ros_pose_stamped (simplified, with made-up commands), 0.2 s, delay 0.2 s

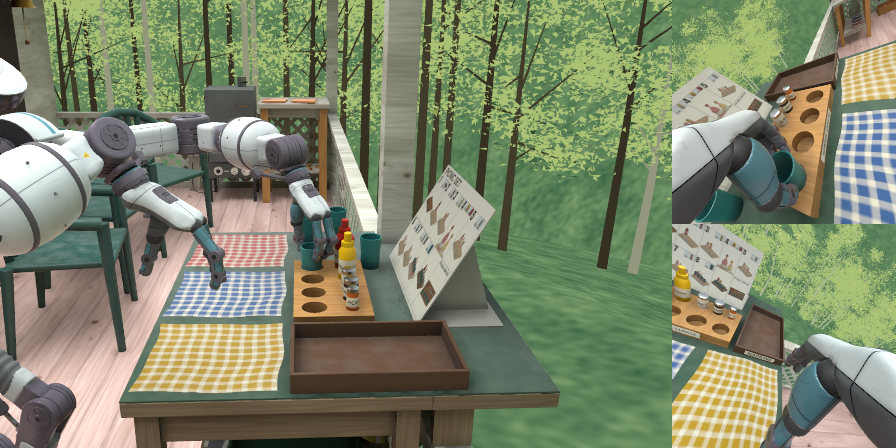R 683 -119 198, 0 0 -100, 100 0 0, 119, tips 21 -14 152, 30 130 154, 6 130 155. L 784 337 90, 0 1 -100, -85 52 1, 49, tips 22 -24 153, 34 -93 154, 9 -94 154. Base. Camera 1215 -1056 633, -24 92 -31, 97 26 1
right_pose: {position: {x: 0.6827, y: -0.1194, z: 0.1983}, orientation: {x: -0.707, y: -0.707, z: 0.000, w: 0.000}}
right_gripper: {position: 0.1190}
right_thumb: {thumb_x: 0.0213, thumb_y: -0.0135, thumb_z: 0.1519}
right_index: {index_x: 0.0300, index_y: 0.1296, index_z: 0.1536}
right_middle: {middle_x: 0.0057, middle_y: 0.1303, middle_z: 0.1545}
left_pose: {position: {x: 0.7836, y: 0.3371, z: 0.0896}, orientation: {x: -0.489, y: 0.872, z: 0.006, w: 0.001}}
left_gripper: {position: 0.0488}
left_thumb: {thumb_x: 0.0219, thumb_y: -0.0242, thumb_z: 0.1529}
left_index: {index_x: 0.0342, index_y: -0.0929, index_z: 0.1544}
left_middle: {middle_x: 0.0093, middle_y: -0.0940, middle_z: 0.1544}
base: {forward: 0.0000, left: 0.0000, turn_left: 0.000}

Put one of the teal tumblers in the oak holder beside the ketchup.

right_pose: {position: {x: 0.6832, y: -0.1192, z: 0.1978}, orientation: {x: -0.707, y: -0.707, z: 0.000, w: 0.000}}
left_pose: {position: {x: 0.7837, y: 0.3372, z: 0.0897}, orientation: {x: -0.489, y: 0.872, z: 0.007, w: 0.000}}
left_gripper: {position: 0.0439}
left_thumb: {thumb_x: 0.0220, thumb_y: -0.0256, thumb_z: 0.1529}
left_index: {index_x: 0.0342, index_y: -0.0925, index_z: 0.1544}
left_middle: {middle_x: 0.0093, middle_y: -0.0935, middle_z: 0.1544}
